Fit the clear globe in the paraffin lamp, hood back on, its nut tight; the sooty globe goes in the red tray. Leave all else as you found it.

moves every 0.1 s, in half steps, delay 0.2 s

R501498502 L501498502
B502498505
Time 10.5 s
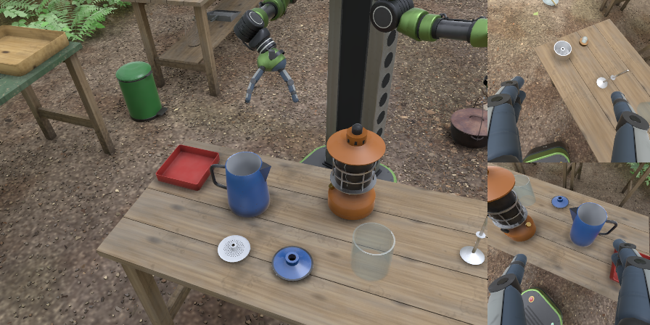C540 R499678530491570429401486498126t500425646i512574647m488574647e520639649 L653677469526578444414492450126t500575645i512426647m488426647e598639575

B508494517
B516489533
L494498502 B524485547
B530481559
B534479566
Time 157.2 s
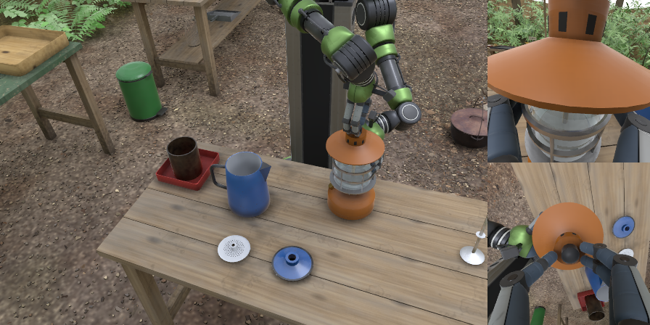C540 R553670475497600496442495419028t500477646i512523646m488522647e513595541 L553700476446509417416500555106t500565645i512444647m488440647e585638576

R499498503t500505500i500496500m500495500
R499498503500504500500t500501500i500495500m500495500
Ri500495500m500501500
Ri500495500m500501499
R499498503498502501500t500517494i500491497m500488496
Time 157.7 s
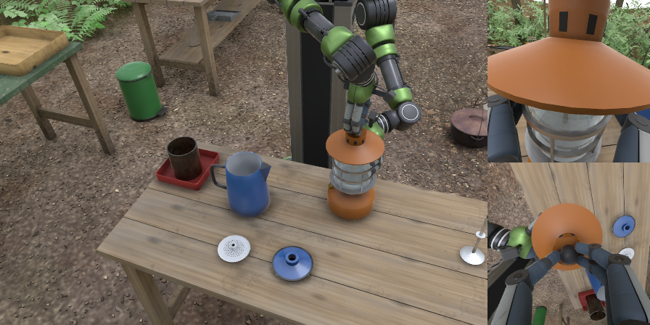C540 R553670475497600496441495420022t500479646i512517647m488518647e513594541 L553700476445509417416500555106t500565645i512444647m488440647e585638577

R499498503498506501500t500530485i500481491m500477491
R501500502500526500500t500531484i500480490m500477491
R499502503500550500500t500530484i500479490m500476490
R498502501500576500500t500532482i500477489m500473488
R499502503500592500500t500535479i500474487m500470486
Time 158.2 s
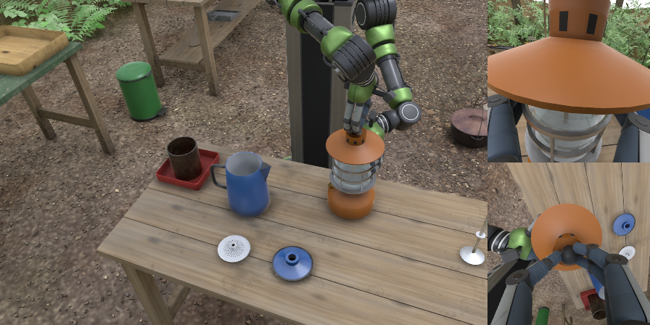C540 R554670475496600497431495427016t500482645i512515646m488517646e512598543 L553700476445509417416500555106t500565645i512444647m488441647e585638577

R499502503499596498500t500536477i500473485m500469484
R499502503499592498500
R498502501499588498500t500536478
R498502501500586500500
R498502501500586500500
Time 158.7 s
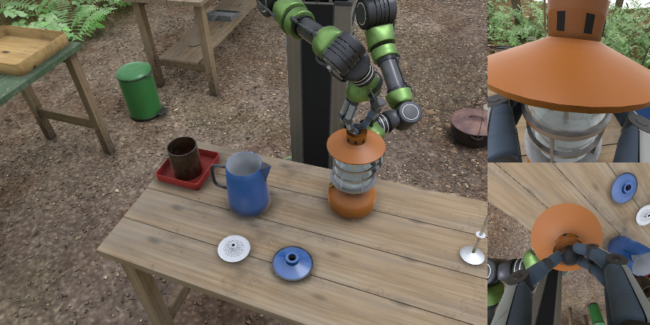C540 R554670475494600500402494482016t500483644i512514646m488517646e507610552 L553700476445509417416500555106t500565645i512444647m488440647e585638577

R498502501498586501500
R500502500497586499500
R500502500497584499500
R500502500497572499500
R498502501497558499500
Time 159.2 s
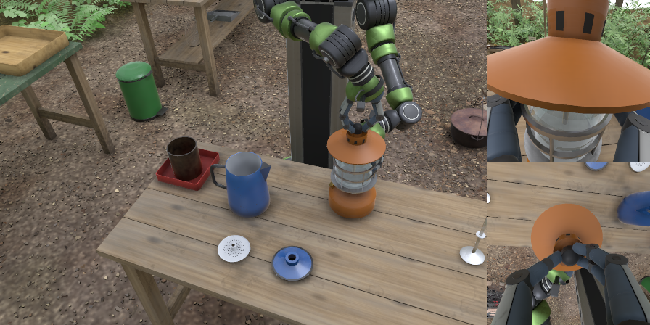C540 R554670474495600503409494541015t500483644i512514646m488518646e506616559 L554700476445509417416500555106t500565645i512444647m488440647e585638577

R498502501498538501500
hold
R501500502500510500500t500535479i500474486m500467483
hold
hold
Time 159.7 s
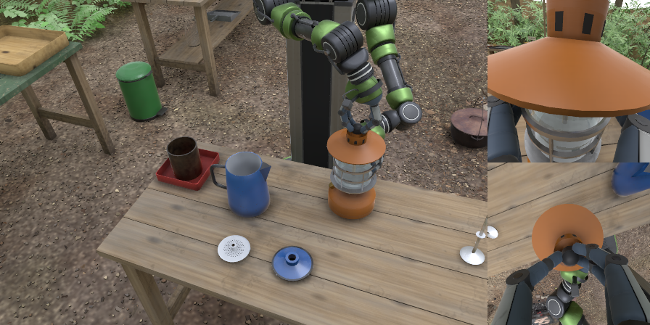C540 R553670474495600504423494563015t500484644i512514645m488519646e506618562 L553700476445509417417500555106t500565645i512444647m488440647e585638576

hold
Rt500519491i500486494m500482493 L500498500t500491502i500508501m500505501
R502496506t500501500i500499500m500499500 L501498502t500499500i500500501m500500501
R502486506t500499500i500501500m500501500 L501498504t500501500i500498500m500498500
R500476506t500498500i500502500m500502500 L503498508t500502500i500497500m500497500
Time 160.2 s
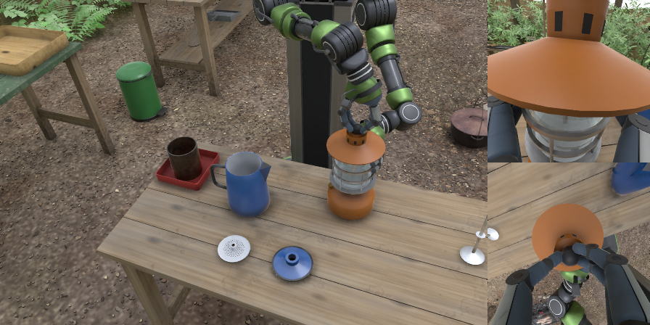C540 R553670474496600504423494563016t500483644i512515646m488519646e506618562 L553700476445509417417500555107t500565645i512443647m488440647e585638576

R495462508495500498500t500497500i500503500m500503500 L511498519t500503501i500497500m500497500
R487450511489500493500t500492500i500509500m500507500 L519496534t500506501i500489500m500492500
R471448519481498490500t500483501i500518500m500515500 L533494554t500507501i500486500m500490500
R452448526476498486500t500476501i500524500m500521500 L543492570t500505500
R434452535470498483500t500473501i500527500m500526500 L549490582t500501500i500495499m500496499
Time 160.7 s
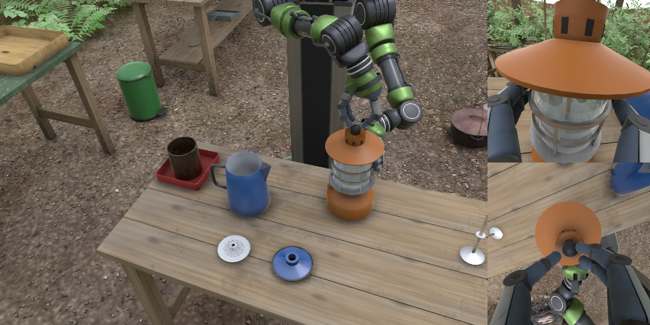C540 R553664475498600500423498564030t500476645i512522646m488525647e504621565 L555700479446509417416500555122t500573645i512434647m488432647e584638580

R419456540465498481500t500472500i500528500m500528500 L553488585
R417464541466498483500t500479500i500522500m500521500 L550488584
R420472538470498483500m500512499 L547490576
R438480529478498487500t500495499m500505499 L537494561
R456488520484498491500 L526496542
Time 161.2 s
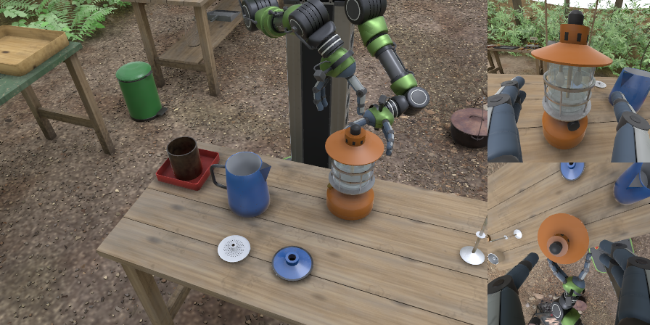C540 R539655481510597479423521561104t500439646i512560647m488560647e493632583 L566698495446509417416500555126t500575645i512427646m488426646e577636589

R476494511 L515498524
hold
R498498505
R499498504
hold
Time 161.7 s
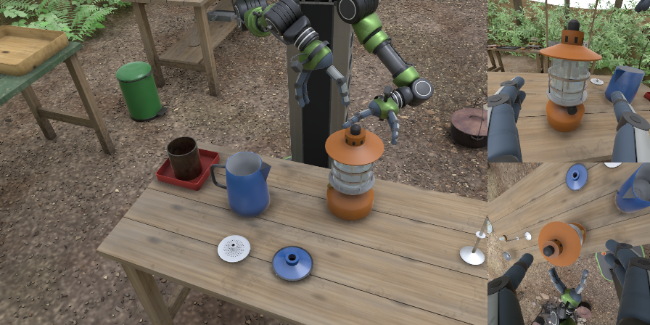C540 R532653484515594470424531557110t500436645i512563647m488563647e489634590 L570697502446509417416500555126t500575645i512426646m488426646e574636589

hold
L499498503
hold
R500500500
hold
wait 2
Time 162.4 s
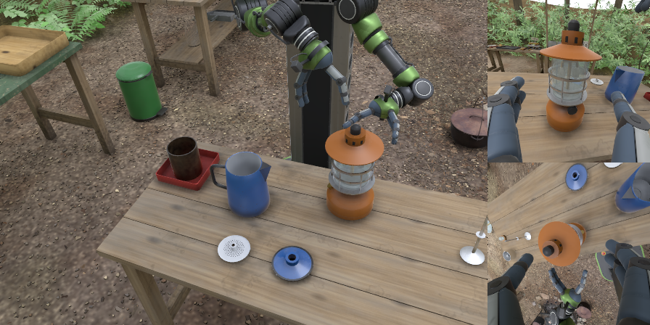C540 R532653484515594470424530557110t500436645i512563647m488563647e489634589 L570697502446509417416500555126t500575645i512426646m488426646e574636590

hold
hold
hold
hold
hold
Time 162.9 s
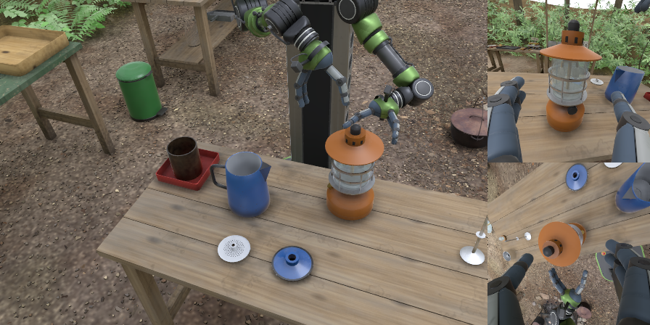C540 R532653484515594470424530557110t500436645i512563647m488563647e489634589 L570697502446509417416500555126t500575645i512426646m488426646e574636590

hold
hold
hold
hold
hold
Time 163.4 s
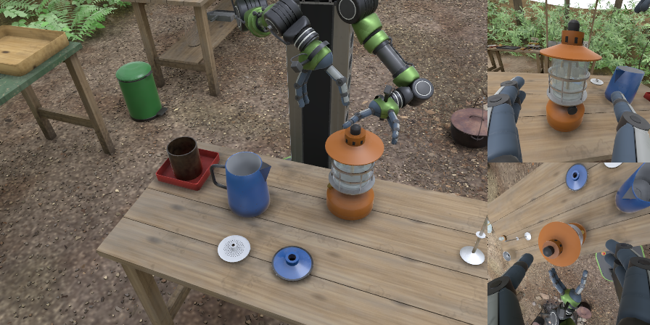C540 R532653484515594470424530557110t500436645i512563647m488563647e489634589 L570697502446509417416500555126t500575645i512426646m488426646e574636590

done
